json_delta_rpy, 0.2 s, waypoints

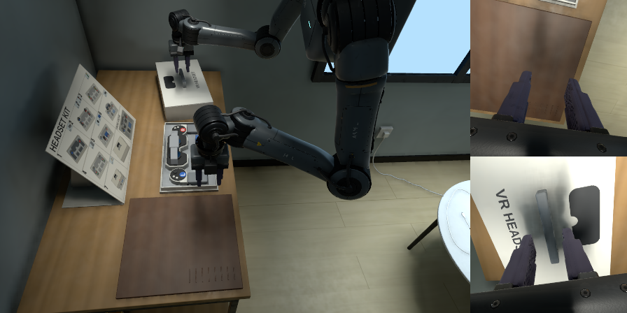R 495 -345 142, 0 0 -100, 94 34 0, 36. L 302 286 197, 0 -1 -100, -98 -18 0, 44. Base. Camera 247 823 882, -1 -68 -73, -99 -7 8

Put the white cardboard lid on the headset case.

{"right": {"position": {"x": 0.1, "y": -0.2, "z": 0.2}, "rotation": {"roll": -0.1, "pitch": 0.0, "yaw": 0.0}}, "left": {"position": {"x": -1.6, "y": 3.8, "z": -0.7}, "rotation": {"roll": 0.4, "pitch": 0.2, "yaw": 0.0}}, "base": {"forward": -0.1, "left": -0.1, "turn_left": 0.0}}
